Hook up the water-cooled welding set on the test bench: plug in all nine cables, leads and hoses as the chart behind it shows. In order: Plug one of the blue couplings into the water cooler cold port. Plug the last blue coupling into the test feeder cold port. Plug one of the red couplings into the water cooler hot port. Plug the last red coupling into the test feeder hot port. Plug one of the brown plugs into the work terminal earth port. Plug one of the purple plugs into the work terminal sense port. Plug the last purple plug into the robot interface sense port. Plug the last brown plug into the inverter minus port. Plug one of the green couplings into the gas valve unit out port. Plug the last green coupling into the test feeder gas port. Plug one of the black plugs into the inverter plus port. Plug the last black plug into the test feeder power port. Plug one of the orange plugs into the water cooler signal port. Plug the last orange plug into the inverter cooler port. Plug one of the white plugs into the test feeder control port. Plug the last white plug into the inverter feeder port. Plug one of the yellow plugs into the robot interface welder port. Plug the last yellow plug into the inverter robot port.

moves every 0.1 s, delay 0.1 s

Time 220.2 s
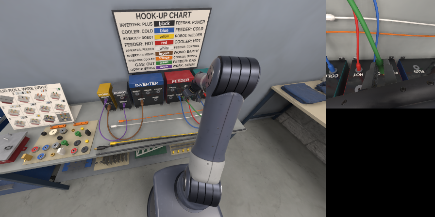C548 R546637397481593532413499451016e546538308 E492548

R522507536500519499500
R519509532500518500500
R512507527501512500500
R506504523501506500500
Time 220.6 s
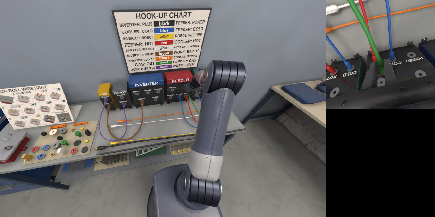C548 R555640413491593536403499477016e548545319 E492548

R502501513
hold
R500498499
hold
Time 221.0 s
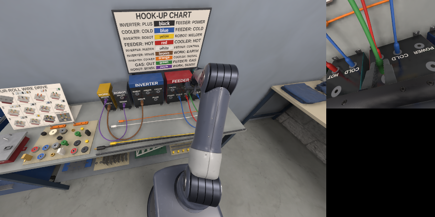C548 R556641419493593537402500482016e549549323 E492548

hold
hold
R500499503
R499499507
R499499509
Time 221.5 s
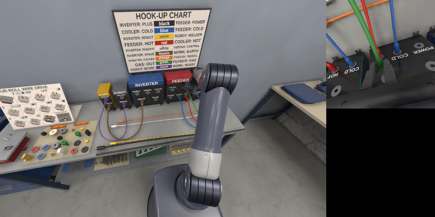C548 R556641420493593537402500482016e549550324 E492548

R499499508
R498499509
R498499510
R499499511
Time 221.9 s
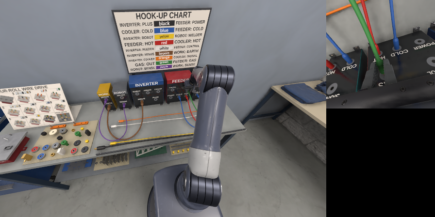C548 R555641424493593537402500482016e549552327 E492548

R498500514
R498499513
R498499515
R499499512
